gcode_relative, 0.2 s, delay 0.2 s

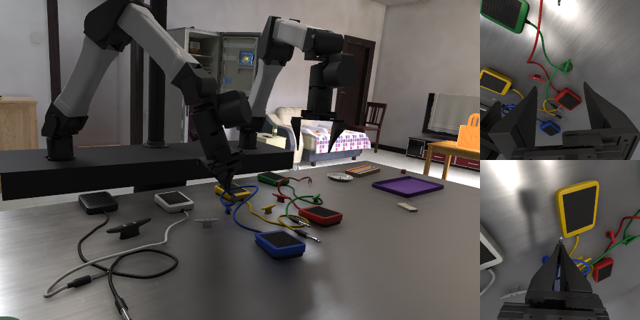R 390 1 843, 15 35 -92, 20 90 38, 5. L 444 225 938, 8 -5 -100, 66 75 2, 75. Camera 1053 -434 1088, -80 57 -22, 57 82 7

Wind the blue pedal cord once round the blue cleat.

T1 G91 G1 X10.6 Y6.3 Z-2.1 A-0.2 B-0.4 C1.1 S0.5
